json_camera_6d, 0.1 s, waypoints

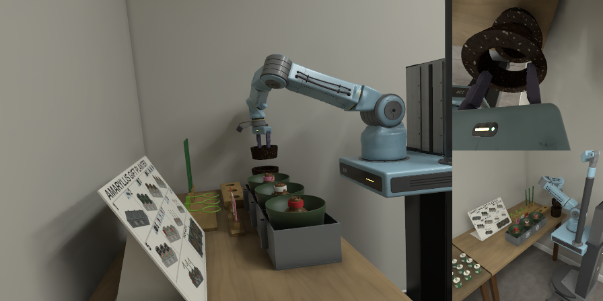R 157 -25 1394, 9 99 12, -42 -7 91, 65. Base. Camera 369, -9 -99 -12
{"arm": {"position": [0.157, -0.025, 1.394], "rotation": [-0.903, 0.137, -0.406, -0.418, -0.073, 0.905], "gripper": 0.065}, "base": [0.000, 0.000, 0.000]}

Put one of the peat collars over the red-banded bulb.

{"arm": {"position": [0.155, -0.031, 1.364], "rotation": [-0.905, 0.122, -0.408, -0.419, -0.074, 0.905], "gripper": 0.067}, "base": [0.000, 0.001, 0.000]}
